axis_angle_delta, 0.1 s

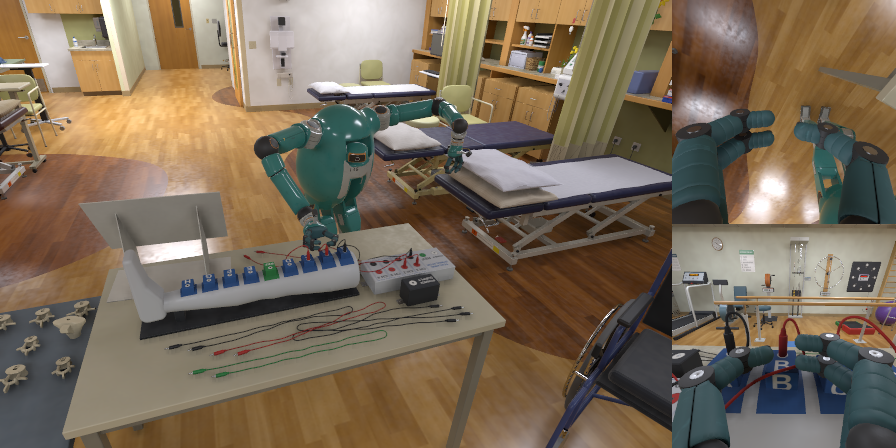R 543 -565 187, 92 -38 0, -38 -92 6, 20, tips 0 -19 130, 12 18 131, -12 18 131. L 444 342 196, 0 0 -100, 1 -100 0, 18, tips 0 18 129, 12 -17 131, -12 -17 131. Base. Camera 1407 -1299 912, -65 59 -49, 66 75 2

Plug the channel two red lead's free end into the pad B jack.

right position: -5.0 0.4 -1.4; rotation: -0.06 0.96 0.29 9.0; gripper: 2.0; thumb: 0.0 0.0 -0.1; index: 0.0 0.0 0.1; middle: 0.0 0.1 0.0
left position: -0.1 0.0 0.0; gripper: 1.9; thumb: 0.0 0.0 0.0; index: 0.0 0.0 0.0; middle: 0.0 0.0 0.0
base: 0.0 0.0 0.0
